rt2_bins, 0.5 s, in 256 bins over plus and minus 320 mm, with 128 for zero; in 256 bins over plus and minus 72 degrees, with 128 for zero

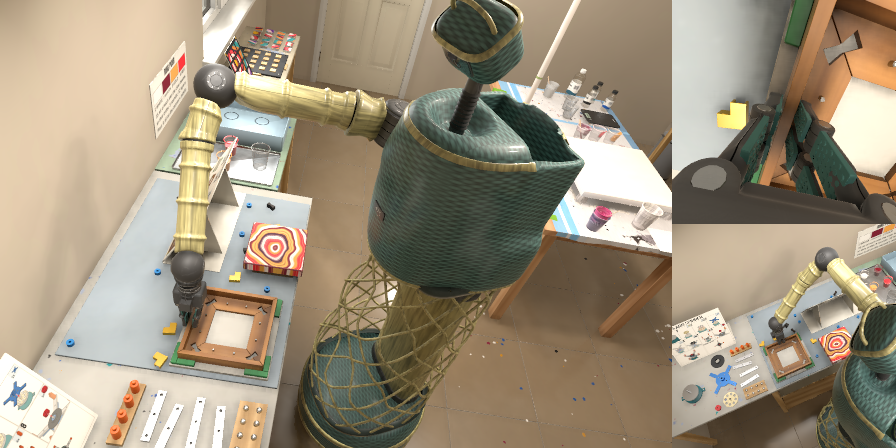R 700 -50 858, 0 0 -100, -91 42 0, 16. Base. Camera 761 792 2067, -35 -64 -68, -93 34 16

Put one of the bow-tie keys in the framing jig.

0 128 128 133 128 128 128 201 128 128 128
